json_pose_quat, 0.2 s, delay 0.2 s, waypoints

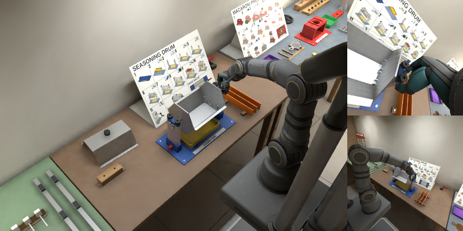R 446 -133 185, -1 1 -100, 94 -34 -2, 18, tips 13 18 104, 12 61 105, 6 36 62. Base. Camera -169 741 1116, 50 -48 -72, -70 -72 -1
{"arm": {"position": [0.446, -0.133, 0.185], "rotation": [0.007, -0.818, -0.575, 0.004], "gripper": 0.018, "thumb": [0.013, 0.018, 0.104], "index": [0.012, 0.061, 0.105], "middle": [0.006, 0.036, 0.062]}, "base": [0.000, 0.000, 0.000]}

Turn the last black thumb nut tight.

{"arm": {"position": [0.447, -0.136, 0.187], "rotation": [0.002, -0.628, -0.778, 0.001], "thumb": [0.013, 0.019, 0.104], "index": [0.013, 0.061, 0.105]}, "base": [0.000, 0.001, 0.000]}
